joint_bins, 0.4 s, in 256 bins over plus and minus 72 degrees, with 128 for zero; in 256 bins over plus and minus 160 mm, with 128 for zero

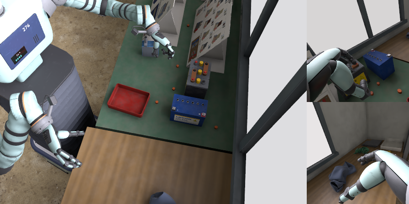R joints 37 31 -10 136 130 141 -132, 488 -217 348, 69 40 -61, 52 -86 2, 81, tips 13 -10 103, 18 89 104, 3 90 105. L joints 10 44 6 115 70 -69 48, 494 315 197, 29 -43 -85, -96 -11 -27, 29, tips 13 -11 91, 13 -68 91, 5 -37 63. Torso joints 315. Base. Camera 811 -365 1153, -23 43 -87, 87 49 2

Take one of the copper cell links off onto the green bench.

128 128 128 128 128 128 128 255 128 128 128 128 128 128 128 128 128 173 127 101 88 113 90 150 81 128 127 128 128 130 129 128 128 127 128 128 128 128
